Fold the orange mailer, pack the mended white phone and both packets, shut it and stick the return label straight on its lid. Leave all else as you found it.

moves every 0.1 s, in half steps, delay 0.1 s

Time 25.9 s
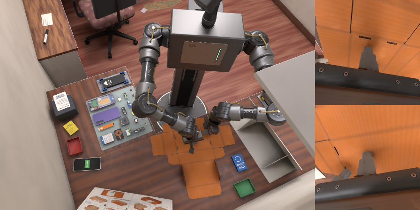C563 R570839357531595504406531485000e495746369 L584837370485598487518490402000e648744361

hold
hold
L500500500
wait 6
L501500501
hold
hold
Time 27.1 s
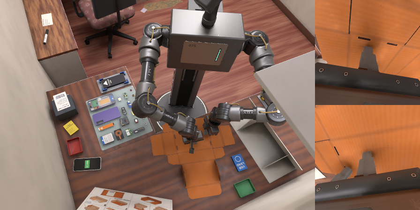C563 R570839357531595504406531485000e495746369 L584837370485598487518489402000e648745361

hold
L496496522504502502500
L492490551510504502500
R499512501 L488490573513504502500
R500514500 L484490590513502502500
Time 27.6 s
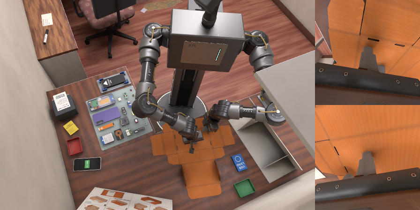C563 R570839357531595504406531485000e495746369 L583836378483598491516494402000e647745361

R499516499 L485496597513502502500e455510498
R499518499 L485502591511502501500e445512499
L488510570508502500500
L492516545
L498520518
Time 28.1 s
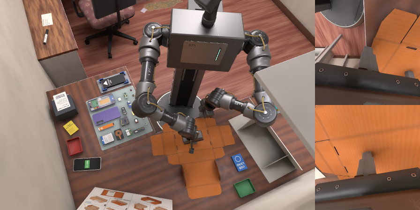C563 R570840357531595504406531485000e495746369 L580836401482598500515503401000e636749360

L501522499
L502518490
L502514487
L502508485
L504506480
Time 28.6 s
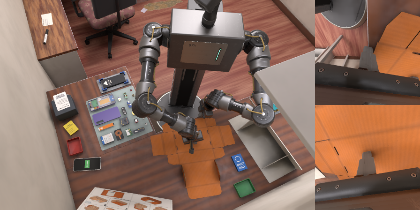C563 R570840357531595504406531485000e495746369 L580840401482598501514504401000e636754361

L504502480
L502498485
L499490490
L501482489494498500500
L501476486489498499500
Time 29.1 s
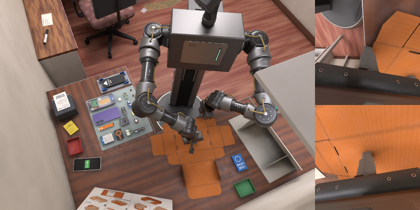C563 R570840357531595504406531485000e495746369 L580839399482598501515503401000e637752361

L500472482487498498500
L500466476485498498500
L502464469485498498500e461436492
L503466462486498499500e471424494
L504470453489498499500
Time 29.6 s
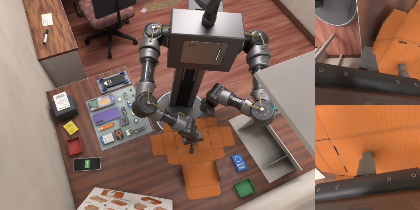C563 R570839357531595504406531485000e495746369 L581830396484598490517492402000e629742359

L506480444
L509492444
L510496445
L510500445503500500500
L507512448
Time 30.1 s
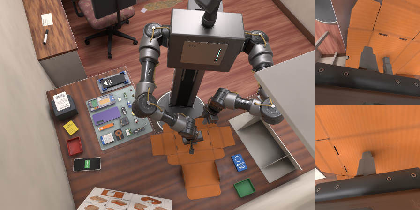C563 R570840357531595504406531485000e495746369 L583827382485598486517489402000e637733359

L507526454e541530504
L508534461
L507536469
L504534478
L502532485
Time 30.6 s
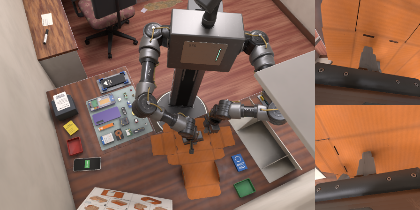C563 R570840357531595504406531485000e495746369 L584834371485598487517490402000e647740360

L500520492
hold
hold
hold
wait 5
L497492524500502500500
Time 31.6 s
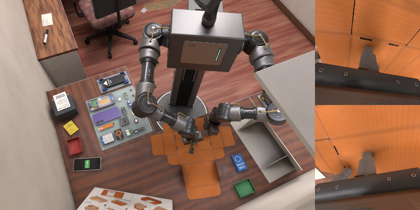C563 R570840357531595504406531485000e495746369 L585837370484598487517490402000e648744360

L493482552
L488478576500502500500
L485480591499502499500e420488492
L485488597e391490499
L485500594497500500500e364482507
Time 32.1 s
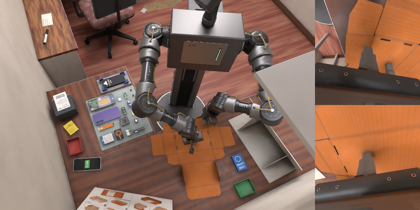C563 R570840357531595504406531485000e495746369 L582833386484598487516489402000e637742359

L488520565497500500500e390500513
L493536528496498498500
L500534503
L504520486497500500500
L504508480496500498500
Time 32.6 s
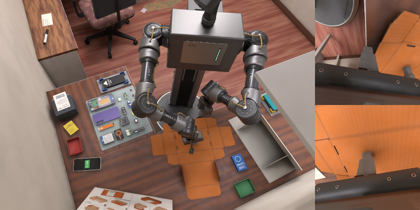C563 R570840357531595504406531484000e495746369 L580838400485597483516485402000e615745362

L500498482
L499486484497500500500
L501478480
L503472476
L504470469
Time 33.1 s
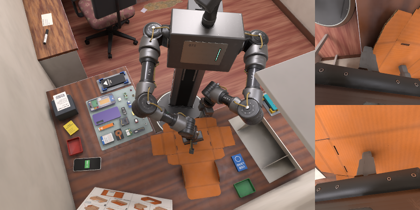C563 R570840357531595504406531484000e495746369 L581836397485597481516483403000e617742361

L505472463501498501500
L507472456503500500500
L508476449506500500500
L509482444507500502500e584486494
R498518504 L510492440504500502500e579502498
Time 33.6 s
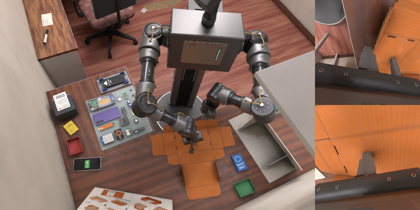C563 R570840356531595503406531484000e495746369 L582828389485598484516486402000e629733359

L512502438504500502500e569504502
L510516442e552514504
L511526447e539522505
L508534455e524528505
L507538466e517528504
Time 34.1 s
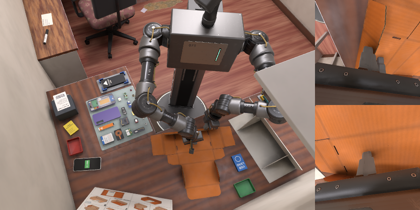C563 R570840356531595504406531485000e495746369 L584829375483598487515490402000e645735359

L505540476
L505544479
L504540483
L505536488
hold
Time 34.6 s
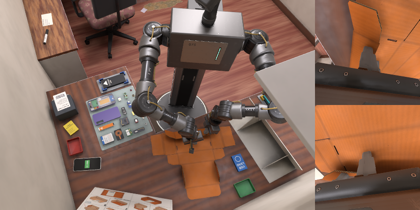C563 R570839356531595502406531484000e495746369 L584833370483598487515489402000e648739360

hold
hold
hold
hold
hold
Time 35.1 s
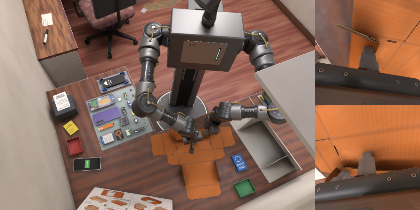C563 R570840356531595503406531484000e495746369 L584835369484598487515489402000e648740360

hold
hold
hold
hold
L501494504
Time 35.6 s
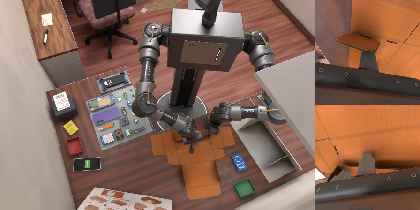C563 R570840356531595503406531484000e495746369 L584835369484598486515489402000e648741360

L499472514501500499500
L499462528503500497500
L495462539502500496500
L492472542503500494500
R497514503501502501500 L492482539506500492500
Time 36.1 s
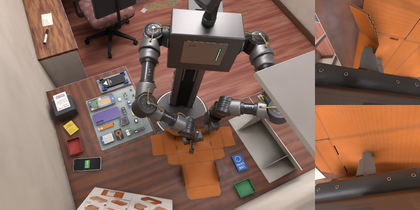C563 R570840356531595504406531485000e495746369 L584828375486598487515489402000e644735359

R496494496501502504500 L495486534506500492500e456478496
R487470485501504510500 L496486525506502492500e462474499
R457444464498502515500 L498478510506502492500
R428432444497500521540 L499472496506500492500
R419444425497500524540 L485482471507500493500
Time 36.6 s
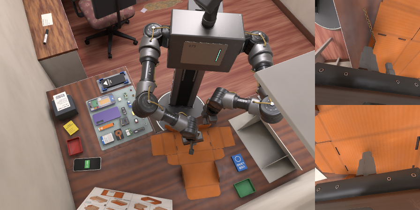C563 R565833352524597503404525486000e495739368 L583823383493599492514493401000e634728359

R427460407497500524540 L469498445507500493500
R443480389497500524532 L463516429507500493500
R462498386497500521500 L463530429509500495500
R481512404498500515500 L477554453
R497522430 L492576483
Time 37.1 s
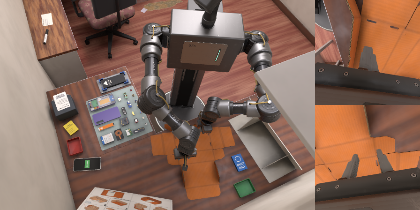C563 R548824327504600501401504486044e507729367 L575823369499600500514500401000e629727359

R503518465497500503500 L500568497e486546502
L500548503e489530502
R499502499 L499530501e499522501
L499522501
L501516499
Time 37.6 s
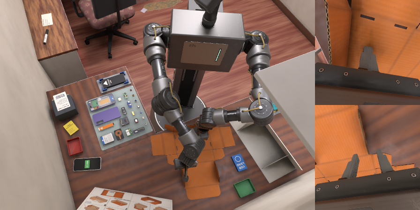C563 R547827317500600500401500486044e519735369 L574839366500600500514500401000e626738359

L503516500
L503516500
hold
L503516500501500499500
hold
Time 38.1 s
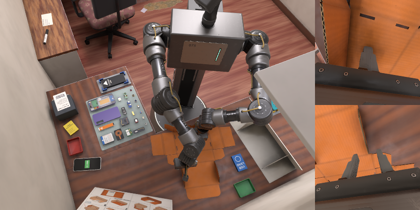C563 R547827318500600499401500486044e519735369 L574840366499600500514500401000e626739359

hold
hold
R500502497
hold
hold
R500502497
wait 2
R500526494500500500478
R500550494
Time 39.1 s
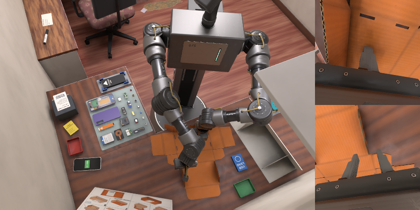C563 R547827317500600499401500486044e519735369 L574840366500600500514500401000e626739359

R502554496501500501500
R499542496501502501478
R500530497500500500500
R499520496500500500486
R500512497500500500500
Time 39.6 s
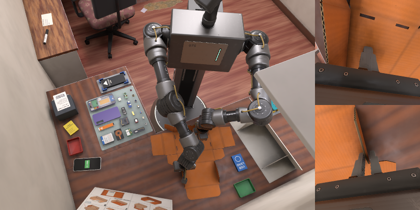C563 R547838317500600500401500486014e525745371 L574840366499600500514500401000e626739359

hold
hold
R497504497
R497490500
R497472506
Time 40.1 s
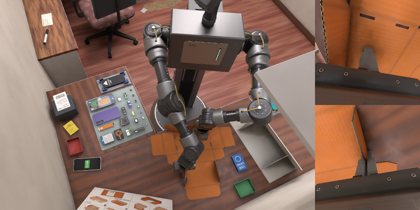C563 R547839317500600500401500486002e526746371 L574840366500600500514500401000e626739359

R495450518503500500500
R493438534507500502500
R493434552513500502500 L503516500
R492442566515498502500
R493456579520496501500e459452499
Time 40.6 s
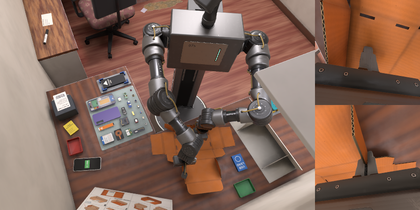C563 R546827323499600501401499488003e513733368 L574840366500600500514500401000e626739359

R490472584524498503500
R491490583
R493506576
R492528569503496500500
R492546566501496501500
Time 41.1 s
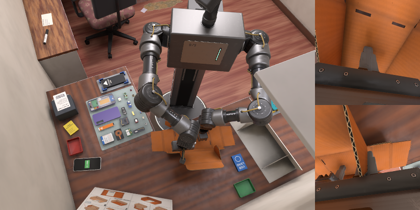C563 R544819341499600507401500488003e498724368 L574840366500600500514500401000e626739359

R493560561500498500500
R494556538493500498500
R496536522492500500500
R498516510
R500504500
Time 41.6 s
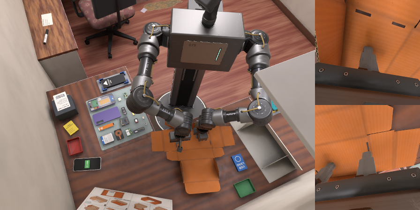C563 R542830354500600500401500486000e491732369 L574840366500600500514500401000e626739360

hold
R500502497500500500500 L500502497
hold
hold
L501502501
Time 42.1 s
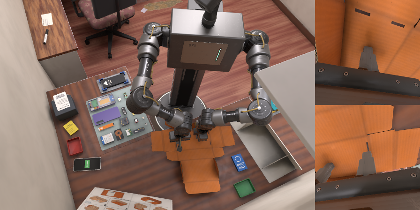C563 R542830354500600499401500486000e490732369 L574840366500600500514500401000e626739360

hold
R500500500 L503492497500506500500
L506466489500520500500
L510444469497538500500
L517440441493556498500
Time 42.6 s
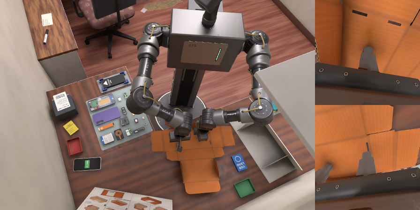C563 R542830354500600499401500486000e490732369 L574837365500600500507500400000e627736359

R507500505501508499500 L524446419490568498500
R522500512505530493500 L528458405490572498500e523442501
R536502522508552485500 L528464397487574498500e517446504
R547502528509568481500 L528464397487574498500
R551502530511574479500 L529468398486572496500
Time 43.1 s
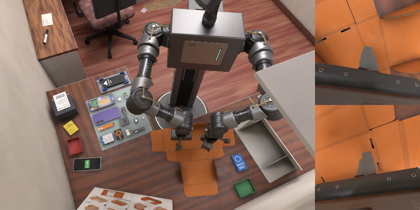C563 R546830357506600502400506508000e489735369 L581823342499600491447492415000e632720359

R555502528512578478500 L534476394485568492500
R561506529515578481500 L537488391485564486500e492500500
R572512529519578485500 L538496390484562482500e489520497
R583518533522578488500 L541504393485556481500e489532497
R586522533523578493500 L539514403488548484500e483542496
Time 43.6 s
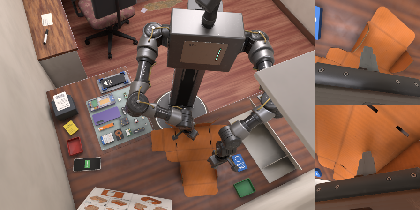C563 R563832365526597503434515573000e488748371 L590817313499598480407492464000e632718360

R585522531523574493500 L530520419489538488500e486548496
R570518523519560494500 L514524455493520493500e487546498
R549516518514544495500 L504524483e490532498
R522516510 L497516497
R506516503501506499500
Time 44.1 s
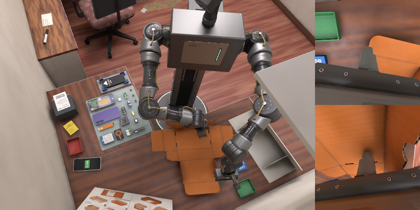C563 R583837372533594503489500599000e500760372 L596822296502596473400500492000e628728359

R500516500
R501512499 L500500500
R502514493
R502514485
R503514473
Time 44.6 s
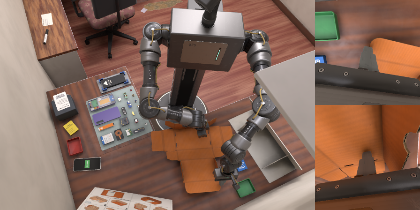C563 R583839372534594503492500600000e501762373 L596823296502596473400500491000e628729359

R503514473
R501518483
R500520492
hold
hold
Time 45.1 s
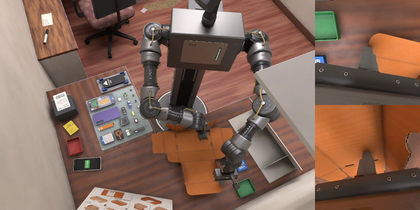C563 R584839369534594504491499600000e501761373 L596823296502596473400500491000e628729359

hold
hold
hold
L502504496
L503506494
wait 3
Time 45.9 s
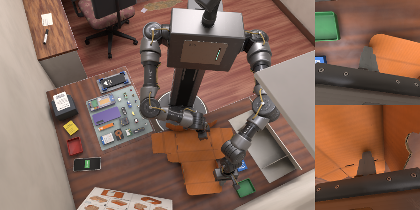C563 R584839369534594503491500600000e501761373 L596823296502596473400500491000e628729359

L504520499503500500500
L507540499504500502500
L506560495507502502500
L505570490508500500500e460570506
L500562494508500500500e457574512
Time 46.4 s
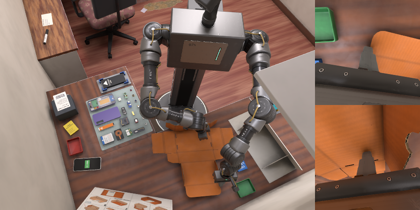C563 R584839369534594503491500600000e501761373 L597832296501597476400499492000e626735359

L499544499508500500500e458558513
L500526506508500500500
L501510507506500500500
L501508510506500500500
L501508513511500501500
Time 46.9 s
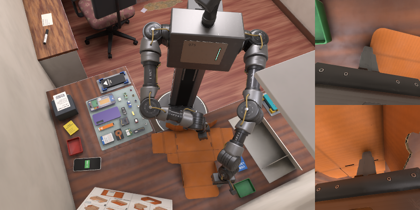C563 R584839369534594503491500600000e501761373 L597839297501598482400500492000e618747362

L502508517517500501500
L497500524520500501500
L494486529517500501500
L494478532e512476492
L496488528e516484494
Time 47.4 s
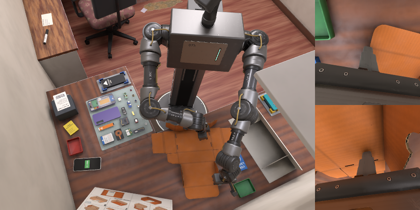C563 R584839369534594504491499600000e501761373 L597835298501600491400500491000e612748363

Le507496496
hold
hold
L501504507e471516510
L506492495508498500500e463514512
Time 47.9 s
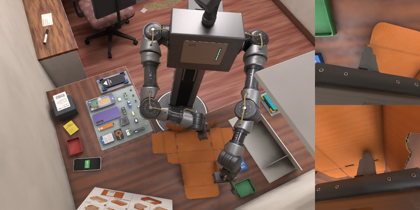C563 R584839369534594504491499600000e501761373 L597833299501600491400500491000e614745362

L515472492504480502500e506480497
L526456496497460503500e562450476
L528462504496442501500e575454481
L525474513496432498500
L517488519497426497500
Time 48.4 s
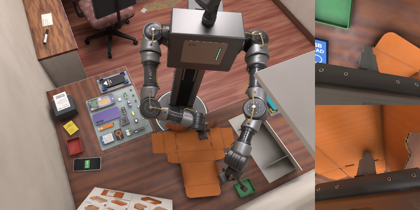C563 R584839369534594504491499600000e501761373 L602825300502600491409498458000e620740360

L514498522499426496500e521490497
L514504525500426494500e507480499
L514504525500426494500e500480500
L514506525500426494500e494486500
L511508525499426496500e497494500
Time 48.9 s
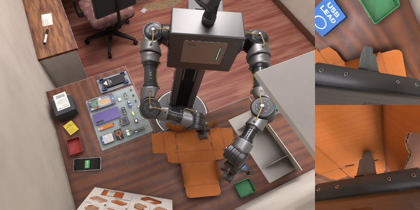C563 R584839369534594503491499600000e501761373 L606824307512599494458500409000e627735359

L509510525500428497500
L506516524504436504500e510502499
L499528528513464532500e572502497
L491534532518490559500e624520504
L487538530519502572500e627548512
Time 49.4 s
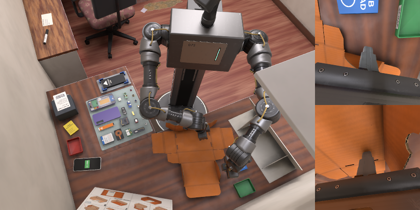C563 R584839369535594504491499600000e502762373 L606828315500600506507506400000e633735359

L486540526519506572500
L485532519515506559500
L488522511509502543500
L494514505506500524500
hold
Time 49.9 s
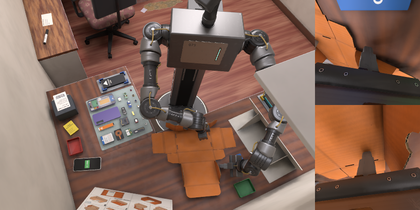C563 R584839369534594504491499600000e501761373 L602836322451585519497520402000e655748363

L502504496500502503500
hold
hold
L497512467492492500500
L495522437482486498500
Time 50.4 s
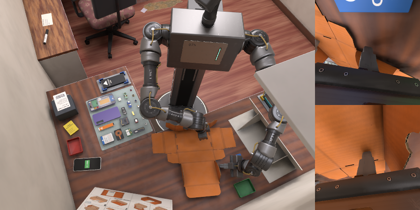C563 R584839369534594504491499600000e501761373 L602836321449584519497519402000e656750363

L492518429476486497500
L491510436476486497500
L490506456483490499500
L489506473489494499500
L487504485494496500500
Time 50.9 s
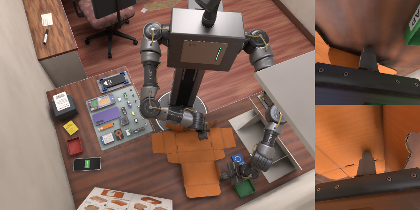C563 R584839369534594504491499600000e501761373 L600839307450586497508502400000e653753363

L488504495
L488500508506504503500
L489494521514508506500
L491492538521514511500
L489494556528518516500
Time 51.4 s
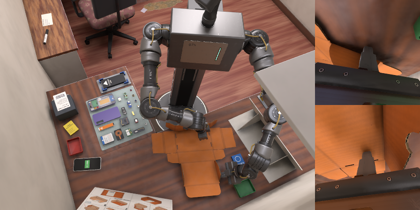C563 R584839369534594504491499600000e501761373 L596837310447585503505507400000e652753363

L490494560531520510500
L491492562531522504500
L491488556527518503500
L490488555524516503500
L492484553521514503500
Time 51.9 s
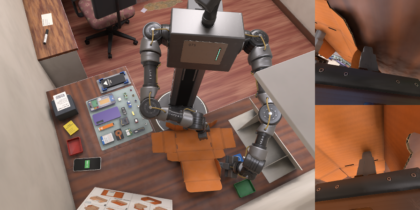C563 R584839369534594504491499600000e501761373 L595834326445576534487532406000e643752362

L492482551518512502500
L493486546511508498500
L496490541506504495500
L500492535
L500496535
